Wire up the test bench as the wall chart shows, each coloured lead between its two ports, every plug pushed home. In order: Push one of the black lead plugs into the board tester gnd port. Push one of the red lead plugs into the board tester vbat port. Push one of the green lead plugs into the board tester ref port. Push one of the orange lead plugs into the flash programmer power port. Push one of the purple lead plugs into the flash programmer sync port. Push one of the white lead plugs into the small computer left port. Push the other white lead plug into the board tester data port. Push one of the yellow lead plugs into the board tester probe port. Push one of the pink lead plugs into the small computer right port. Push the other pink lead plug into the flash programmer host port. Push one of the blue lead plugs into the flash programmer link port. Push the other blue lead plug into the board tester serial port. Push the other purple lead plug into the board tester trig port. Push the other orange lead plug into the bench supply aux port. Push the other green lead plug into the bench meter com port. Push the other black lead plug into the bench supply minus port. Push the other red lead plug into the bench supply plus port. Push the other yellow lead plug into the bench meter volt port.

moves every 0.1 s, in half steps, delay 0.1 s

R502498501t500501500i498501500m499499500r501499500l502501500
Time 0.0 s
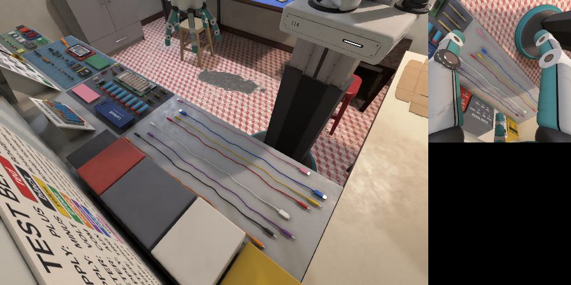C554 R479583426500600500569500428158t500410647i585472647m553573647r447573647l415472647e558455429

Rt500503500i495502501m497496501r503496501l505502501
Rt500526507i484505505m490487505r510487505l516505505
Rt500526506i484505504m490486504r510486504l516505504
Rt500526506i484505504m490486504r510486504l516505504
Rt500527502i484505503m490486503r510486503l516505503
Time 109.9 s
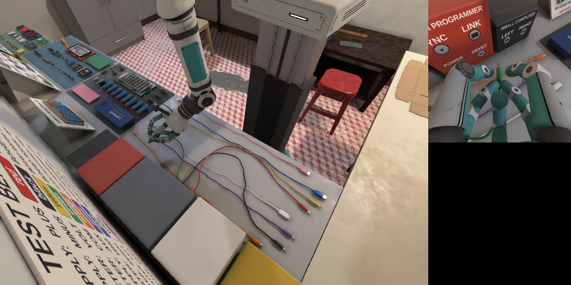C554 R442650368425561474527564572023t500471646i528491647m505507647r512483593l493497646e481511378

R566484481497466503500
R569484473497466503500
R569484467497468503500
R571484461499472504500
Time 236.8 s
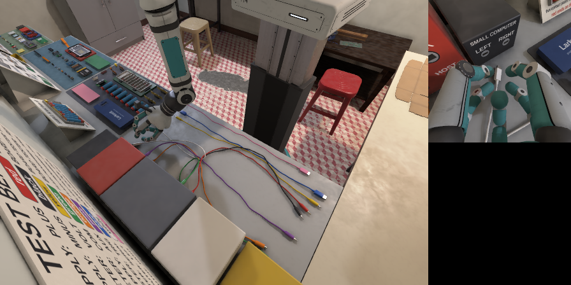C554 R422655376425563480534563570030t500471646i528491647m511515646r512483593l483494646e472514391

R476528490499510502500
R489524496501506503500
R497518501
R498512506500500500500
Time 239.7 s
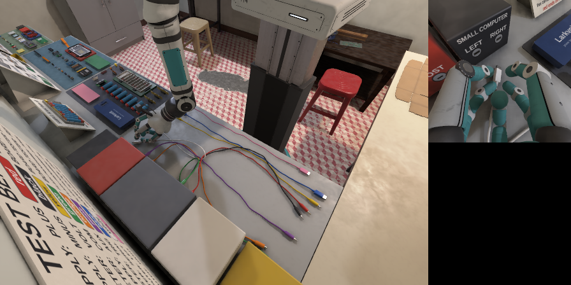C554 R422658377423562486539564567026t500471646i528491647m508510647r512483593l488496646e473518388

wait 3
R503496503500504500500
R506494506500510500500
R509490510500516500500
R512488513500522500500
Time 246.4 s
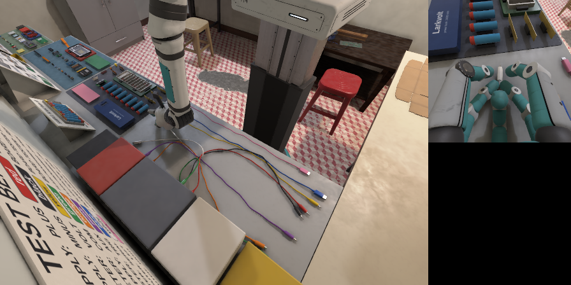C554 R435662407447561559577564502023t500471646i528491647m505506646r512483593l492496647e480523379

hold
R501500504
R502502505
R504504508502502501500
R506506508
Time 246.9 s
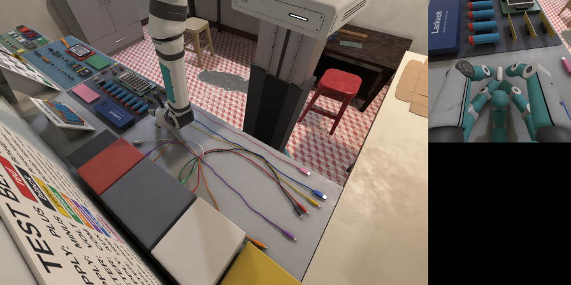C554 R435663407447561559577564502023t500471646i528491647m505506646r512483593l492497647e480523379

R506506506
R502504505500502500500
R501500503
hold
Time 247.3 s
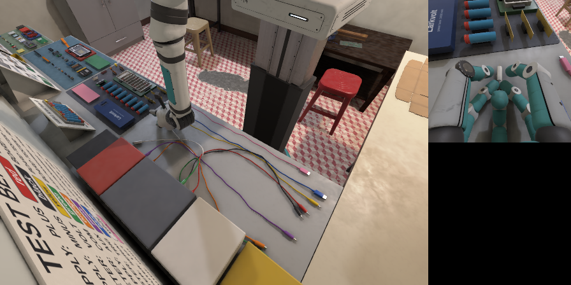C554 R436664408448560561577564501023t500471646i528491647m505506646r512483593l492497647e480525379

hold
hold
Rm502503500l496500500
hold
Rm502503500
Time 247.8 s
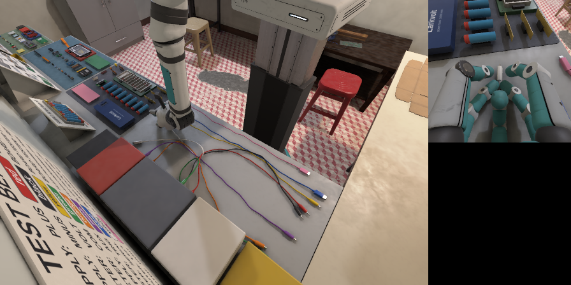C554 R436664408448561561577564501023t500471646i528491647m505507646r512483593l492496647e480525379

Rm502504500l496499500
hold
hold
Rm501501501
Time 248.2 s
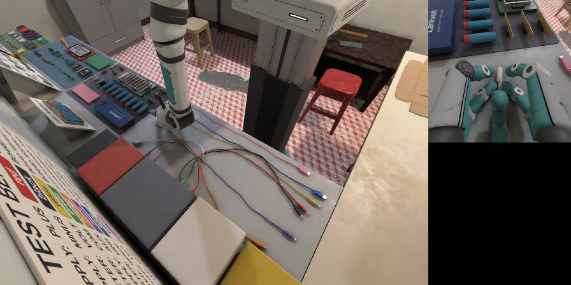C554 R436664408448561561577564501026t500471646i528491647m507511646r512483593l487496646e480525379

hold
hold
hold
hold
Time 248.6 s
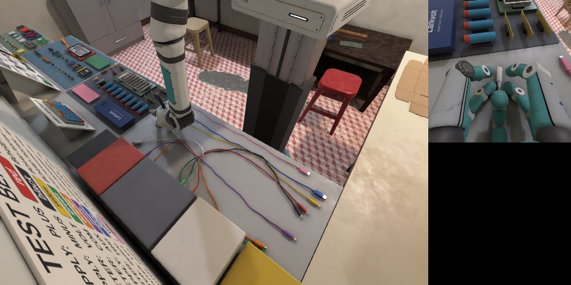C554 R436664408448560561577564501027t500471646i528491647m508511647r512483593l487496646e480525379

hold
hold
hold
R501494503
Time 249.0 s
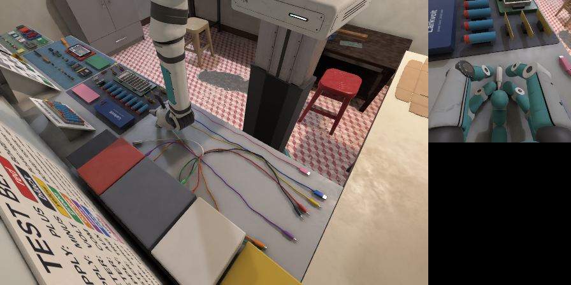C554 R436664408448560561577564501027t500471646i528491647m508511647r512483593l487496646e480525379

R502486501499498502500
R501480496499496502500
R501476490500492500500
R498474480500484500500
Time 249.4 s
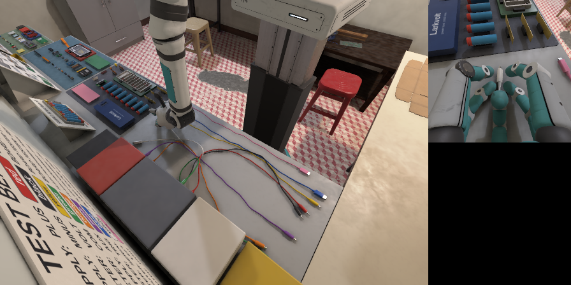C554 R436661407447560560576565502027t500471646i528491647m508511647r512483593l486496646e480523379

R497476473500474500500
R494480468498468499500
R490484463498464499500
R488490460500462500500
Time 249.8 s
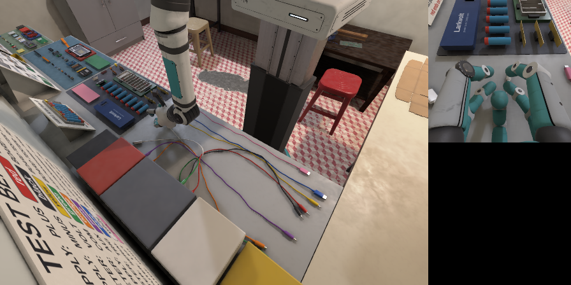C554 R435657401438561550575564515027t500471646i528491647m508511647r512483593l486496646e481517377

R488494460500462500500
R488496462500462500500
R487500464500462500500
R487502464499462502500
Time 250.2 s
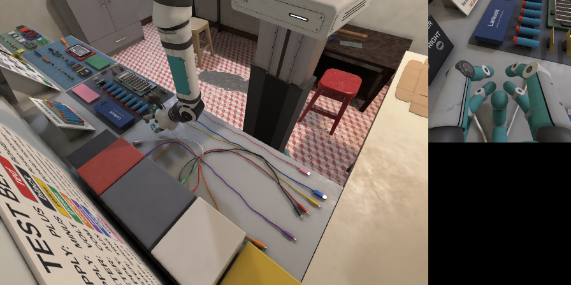C554 R432655392427561531568564536027t500471646i528491647m509511647r512483593l486496646e482515376

R487504464499462502500
R483506464499462502500
R478510465499462502500
R476512471499466502500
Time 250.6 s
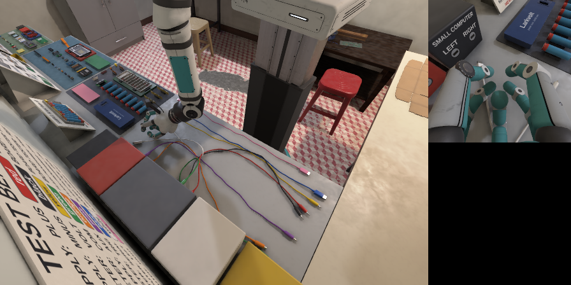C554 R429656383421560509555564553027t500471646i528491647m509511647r512483593l486496646e480517378

R478512478499472504500
R482508485497480503500
R488506492497486501500
R494502498500492500500
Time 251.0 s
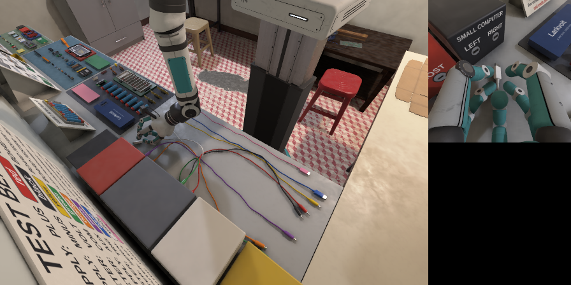C554 R424659376419558492541566563027t500471646i528491647m509511647r512483593l486496646e477520383

hold
hold
hold
R499506502
R497514501
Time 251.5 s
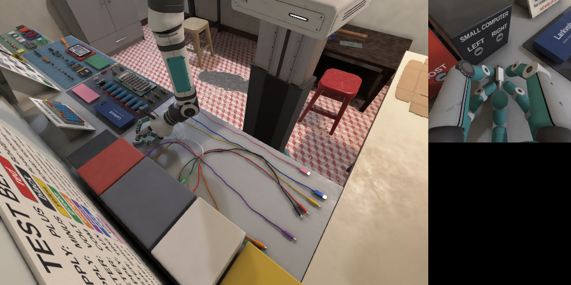C554 R423659376420558490539565565027t500471646i528491647m509511647r512483593l486496646e476521384

R495518502498498499500
R493516502
R495512502
R499508502
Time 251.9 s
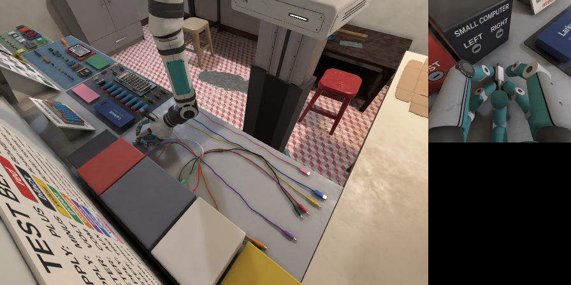C554 R422663376420559489539566564027t500471646i528491647m509511647r512483593l486496646e475524385

R500502500
Rl500501501
Rm498503500l500502501
Rm497504501
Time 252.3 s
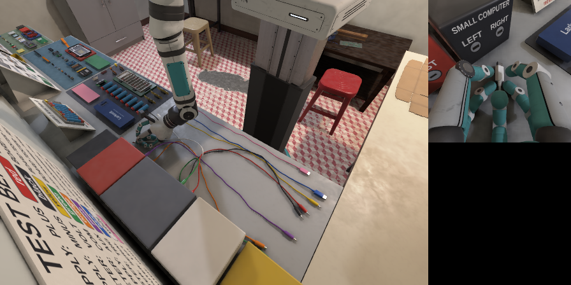C554 R422664376420559488539566564027t500471646i528491647m509510646r512483593l487495646e475526385

Rm497505501l498503501
R501500503m495502500l500504500
Rm494499499l503504499
hold
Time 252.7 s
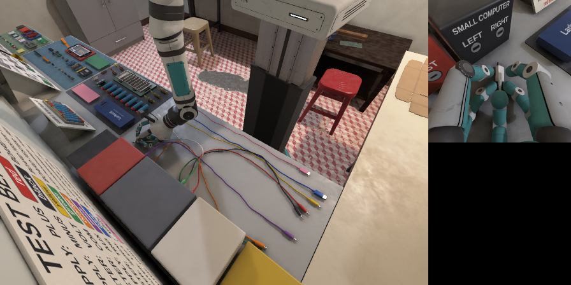C554 R422664376420558488539566564027t500471646i528491647m508511646r512483593l488496647e475525385

Rm494499499l503503499
Rm495498499l504502499
Rm496498499
Rm497497499l504501499
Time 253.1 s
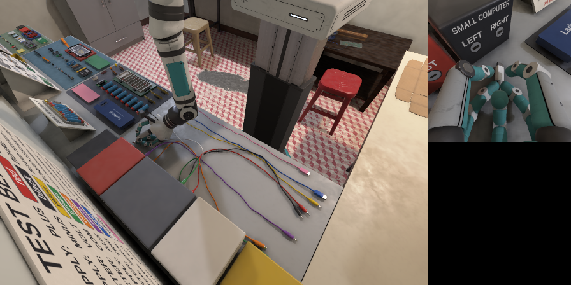C554 R422664376420559488539566564024t500471646i528491647m505508646r512483593l491498646e475526385

hold
Rm499497499l503500499
Rm498496499l502501499
hold
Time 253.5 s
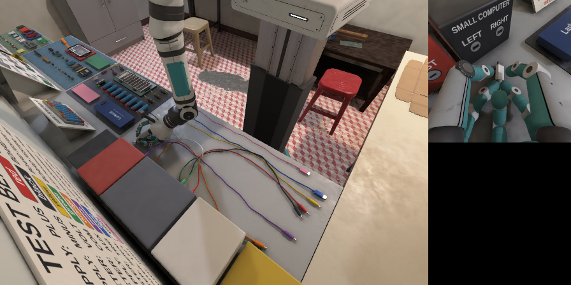C554 R422664376420559488539566565023t500471646i528491647m505507646r512483593l492497646e475526385

Rm497496498
Rm496496497
Rm497497497
Rm498499498
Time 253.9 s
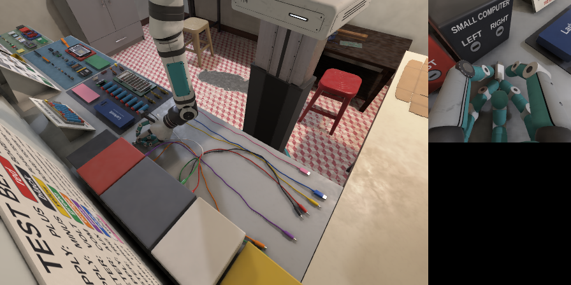C554 R422664376420559488539566565022t500471646i528491647m505505646r512483593l492496647e475526385

Rm499499499
R499494502m499499499
R499490502
R499484502500496500500
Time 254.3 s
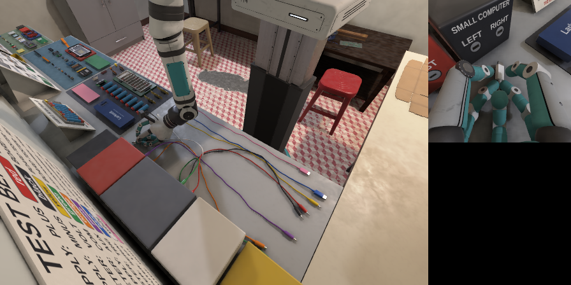C554 R422664376420559488539566564023t500471646i528491647m505506646r512483593l492497647e475525385

R499482502500490500500
R497484503500482500500
R494486506499474502500
R494486506499468502500
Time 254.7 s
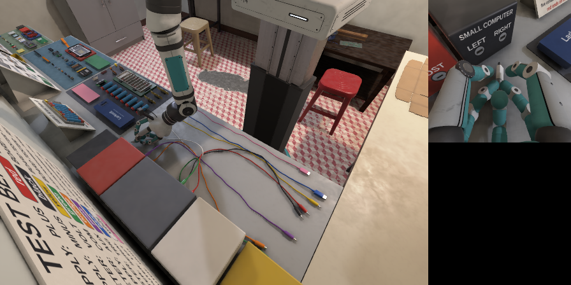C554 R421661376421559483534566567023t500471646i528491647m505506646r512483593l492497647e473522388

R492486506499464502500
R492488506497462501500
R492490504497462501500
R490490503497462501500
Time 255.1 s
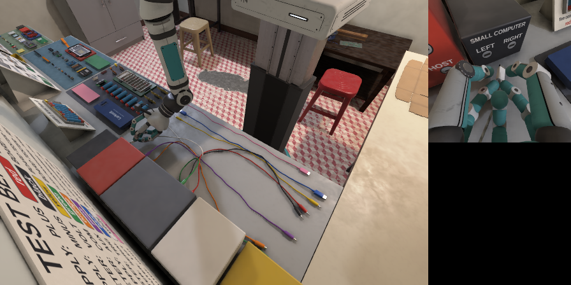C554 R420658376427558463515566573023t500471646i528491647m505506646r512483593l492497647e468520400

R489490501500462500500
R489492500500464500500
R492492499498470499500
R496494501498478499500
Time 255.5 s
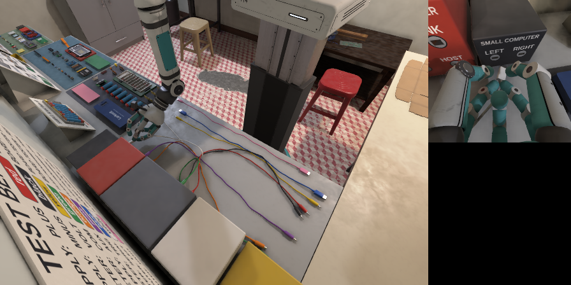C554 R418657375439557445495566575023t500471646i528491647m505506646r512483593l492497647e464519412

R498496499500486500500
R500498500
hold
hold
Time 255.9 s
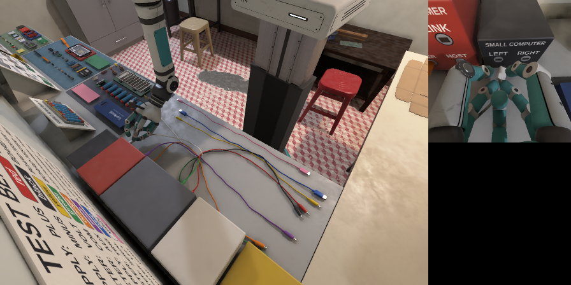C554 R417656375446557439487566574023t500471646i528491647m505506646r512483593l492497647e463519416

hold
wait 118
R503496499501494504500
R503496499501486509500
R502496501504478514500
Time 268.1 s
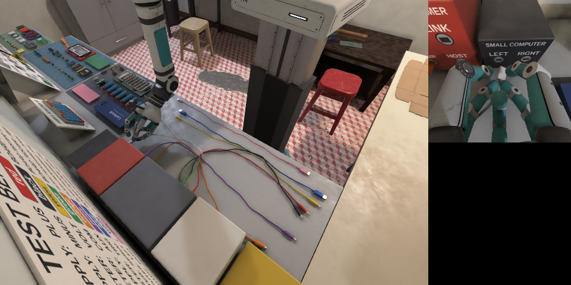C554 R417656375446557438485566573023t500471646i528491647m505506646r512483593l492497647e463519416

R500496500505474517500
R500498500503478516500
R501498498502484511500
R503498499500492506500
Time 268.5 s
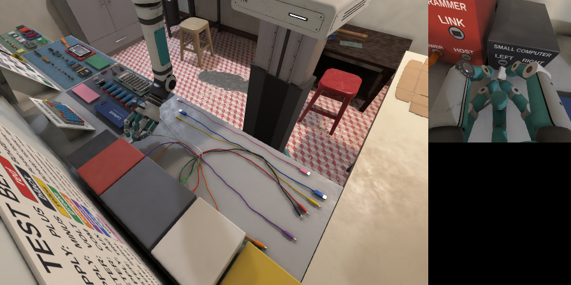C554 R417656374451553431466562571023t500471646i528491647m505507646r512483593l492497647e462522420

hold
hold
hold
hold
